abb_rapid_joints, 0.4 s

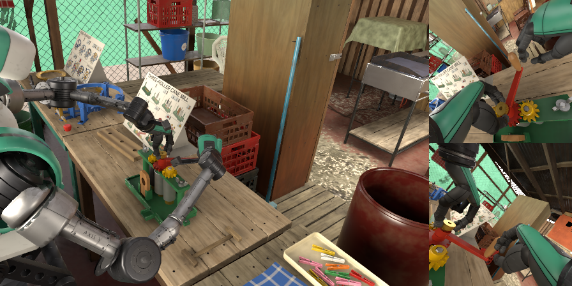R joints 42 27 -30 85 87 -43 -46, 613 -43 224, 35 53 -77, 43 64 63, 8, tips 15 36 124, 23 58 125, 7 58 125, -10 40 66, -21 39 60. L joints 77 30 -78 105 40 -97 89, 515 59 199, 0 -2 -100, -93 -36 1, 27, tips 15 -28 124, 23 -69 126, 6 -70 125, -10 -41 66, -21 -39 60. Torso joints 309. Base. Camera -6 -839 840, 56 67 -49, 79 -61 8
T_ROB_R: MoveAbsJ [41.7,26.7,-30.4,84.6,87.3,-43.1,-46.3], vmax, fine, tool0;
T_ROB_R: g_MoveTo 7.8;
T_ROB_R: Set_thumb [15.0,35.5,124.0];
T_ROB_R: Set_index [23.5,58.2,125.1];
T_ROB_R: Set_middle [6.6,58.5,125.4];
T_ROB_R: Set_ring [-10.0,39.9,65.9];
T_ROB_R: Set_little [-21.1,39.4,59.7];
T_ROB_L: MoveAbsJ [77.3,30.0,-78.1,104.7,40.5,-97.0,89.3], vmax, fine, tool0;
T_ROB_L: g_MoveTo 26.8;
T_ROB_L: Set_thumb [15.2,-27.7,124.2];
T_ROB_L: Set_index [23.5,-68.9,125.6];
T_ROB_L: Set_middle [6.4,-70.1,125.1];
T_ROB_L: Set_ring [-9.7,-40.6,66.4];
T_ROB_L: Set_little [-21.1,-39.3,59.8];
Set_torso [309.4];
Set_base [0.0,0.0,0.0];

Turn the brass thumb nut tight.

T_ROB_R: MoveAbsJ [41.7,26.7,-30.3,84.6,87.4,-43.1,-46.4], vmax, fine, tool0;
T_ROB_R: Set_thumb [15.2,35.5,123.6];
T_ROB_R: Set_index [23.4,57.4,125.1];
T_ROB_R: Set_middle [6.5,58.0,124.9];
T_ROB_R: Set_ring [-10.0,40.0,65.4];
T_ROB_R: Set_little [-21.6,39.5,59.0];
T_ROB_L: MoveAbsJ [77.2,43.0,-77.2,108.0,55.7,-65.7,42.0], vmax, fine, tool0;
T_ROB_L: g_MoveTo 7.4;
T_ROB_L: Set_thumb [16.3,-43.3,119.9];
T_ROB_L: Set_index [22.4,-59.0,123.1];
T_ROB_L: Set_middle [6.3,-61.7,122.9];
T_ROB_L: Set_ring [-9.7,-40.5,61.8];
T_ROB_L: Set_little [-21.1,-39.3,56.8];
Set_base [0.0,0.1,0.0];
